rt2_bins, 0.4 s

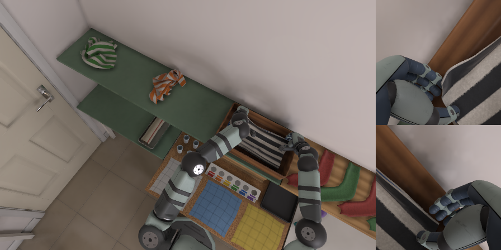R 712 -110 490, 8 12 -99, 99 10 10, 27, tips 13 20 105, 18 59 106, 4 59 105, -10 59 102. L 711 140 483, 9 7 -99, -100 -1 -9, 26, tips 12 -20 104, 18 -59 105, 3 -59 105, -11 -59 102. Base. Camera 133 167 1431, 39 17 -91, 50 -86 6

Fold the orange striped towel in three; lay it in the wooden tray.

0 128 127 135 125 130 130 171 128 128 128 128 128 128 128 128 128 128 128 128 131 132 134 126 132 126 172 128 128 128 128 128 128 128 128 128 128 128 128 128 128 128
